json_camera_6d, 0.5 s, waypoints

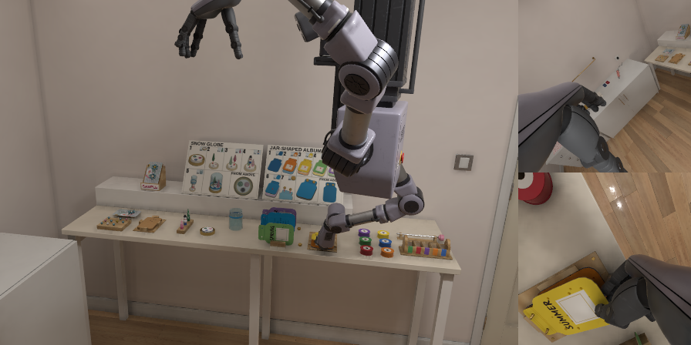R 290 312 2016, -26 18 95, -1 98 -19, 3, tips 15 38 124, 21 56 126, 5 55 125, -12 43 55, -28 40 51. L -98 -260 948, -2 96 29, 93 13 -35, 96, tips 15 12 123, 26 -105 124, 5 -106 125, -16 -106 122, -40 -102 103. Base. Camera 1783, 2 -96 -29
{"right": {"position": [0.290, 0.312, 2.016], "rotation": [0.966, 0.055, 0.252, -0.008, 0.982, -0.187], "gripper": 0.003, "thumb": [0.015, 0.038, 0.124], "index": [0.021, 0.056, 0.126], "middle": [0.005, 0.055, 0.125], "ring": [-0.012, 0.043, 0.055], "little": [-0.028, 0.040, 0.051]}, "left": {"position": [-0.098, -0.260, 0.948], "rotation": [0.375, -0.262, 0.889, 0.927, 0.130, -0.352], "gripper": 0.096, "thumb": [0.015, 0.012, 0.123], "index": [0.026, -0.105, 0.124], "middle": [0.005, -0.106, 0.125], "ring": [-0.016, -0.106, 0.122], "little": [-0.040, -0.102, 0.103]}, "base": [0.000, 0.000, 0.000]}

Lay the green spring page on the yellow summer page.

{"right": {"position": [0.288, 0.322, 2.010], "rotation": [0.960, 0.131, 0.247, -0.031, 0.928, -0.371], "gripper": 0.013, "thumb": [0.015, 0.033, 0.124], "index": [0.022, 0.061, 0.126], "middle": [0.005, 0.060, 0.126], "ring": [-0.011, 0.040, 0.066], "little": [-0.027, 0.038, 0.059]}, "left": {"position": [-0.098, -0.260, 0.948], "rotation": [0.375, -0.262, 0.889, 0.927, 0.130, -0.352], "gripper": 0.096, "thumb": [0.015, 0.012, 0.123], "index": [0.026, -0.105, 0.124], "middle": [0.005, -0.106, 0.125], "ring": [-0.016, -0.106, 0.122], "little": [-0.040, -0.102, 0.103]}, "base": [0.000, 0.000, 0.000]}
